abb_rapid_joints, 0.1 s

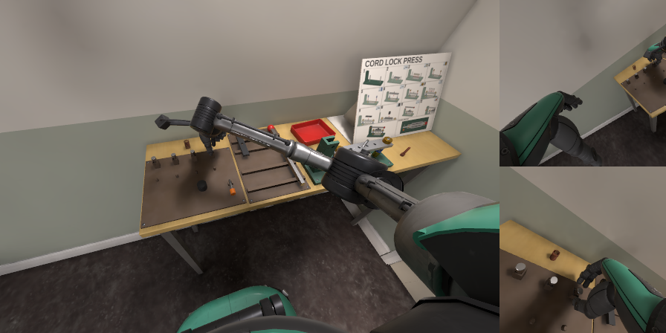R joints 62 22 -61 91 22 -86 66, 592 -54 47, 0 0 -100, 98 -20 0, 26, tips 15 27 125, 23 67 126, 6 67 125, -10 40 66, -21 39 60. L joints 94 101 -41 129 101 -92 32, 351 349 370, 0 0 -100, -100 0 0, 96, tips 15 12 123, 21 -106 124, 4 -106 125, -13 -107 122, -28 -104 102. Torso joints 220. Base. Head -18 42. Camera 144 -26 479, 60 -23 -77, -31 -95 5
T_ROB_R: MoveAbsJ [62.0,21.8,-61.1,90.6,21.7,-86.4,65.9], vmax, fine, tool0;
T_ROB_R: g_MoveTo 25.8;
T_ROB_R: Set_thumb [15.2,26.6,124.5];
T_ROB_R: Set_index [23.3,67.3,125.6];
T_ROB_R: Set_middle [6.1,67.4,125.1];
T_ROB_R: Set_ring [-10.0,40.1,66.1];
T_ROB_R: Set_little [-21.2,39.3,59.6];
T_ROB_L: MoveAbsJ [93.9,100.6,-40.6,128.9,100.7,-91.7,31.7], vmax, fine, tool0;
T_ROB_L: g_MoveTo 96.0;
T_ROB_L: Set_thumb [15.1,12.0,123.1];
T_ROB_L: Set_index [21.1,-105.7,124.2];
T_ROB_L: Set_middle [4.0,-106.2,125.3];
T_ROB_L: Set_ring [-12.5,-106.9,121.5];
T_ROB_L: Set_little [-28.1,-104.4,102.2];
Set_torso [220.3];
Set_base [0.0,0.0,0.0];
Set_head [-18.0,42.1];

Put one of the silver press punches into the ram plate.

T_ROB_R: MoveAbsJ [61.8,21.8,-61.3,90.4,21.5,-86.0,66.0], vmax, fine, tool0;
T_ROB_R: g_MoveTo 26.5;
T_ROB_R: Set_thumb [15.2,25.8,124.1];
T_ROB_R: Set_index [23.6,67.9,125.6];
T_ROB_R: Set_middle [6.1,67.6,125.1];
T_ROB_R: Set_ring [-9.8,40.2,66.6];
T_ROB_R: Set_little [-20.9,39.3,60.2];
Set_base [-0.1,0.0,0.0];
